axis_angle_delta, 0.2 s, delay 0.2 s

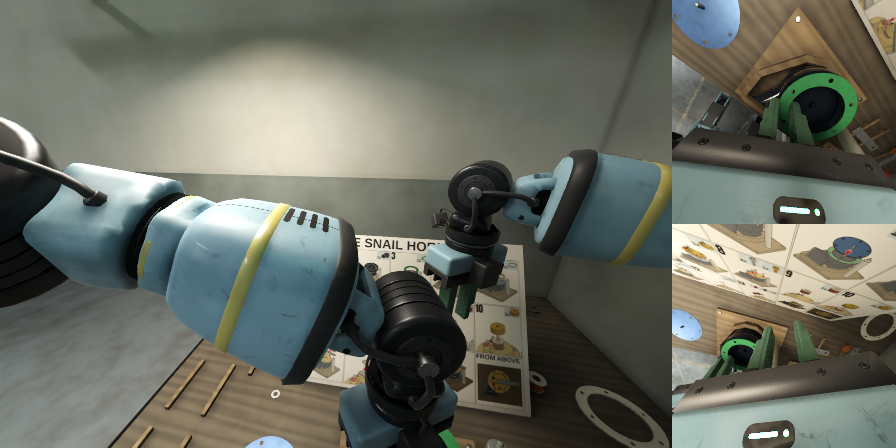R 542 -195 191, 0 0 -100, 35 -94 0, 28. L 385 -61 103, -1 1 -100, 35 -94 -1, 16. Base. Camera 220 0 464, 94 0 -34, 0 -100 0

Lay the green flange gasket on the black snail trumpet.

right position: 0.0 0.0 0.0
left position: -0.1 0.0 -1.0; gripper: 1.0
base: 0.0 0.0 0.0
